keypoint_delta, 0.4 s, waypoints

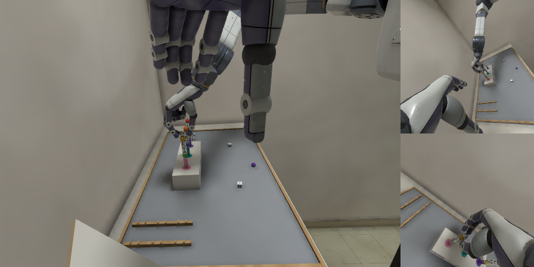R -65 218 534, 1 100 1, -100 1 2, 20, tips 15 29 125, 24 64 125, 6 65 125, -10 39 64, -22 40 59. L 15 44 197, -11 97 24, 39 26 -88, 96, tips 15 12 123, 21 -106 124, 4 -106 125, -13 -107 122, -28 -104 102. Base. Camera 408, -3 39 92, 100 7 0

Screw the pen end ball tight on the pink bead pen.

R502501502488500520510500477t500500500i500500500m500500501r500501501l501499501 L500501500501500500501501501 B500500500
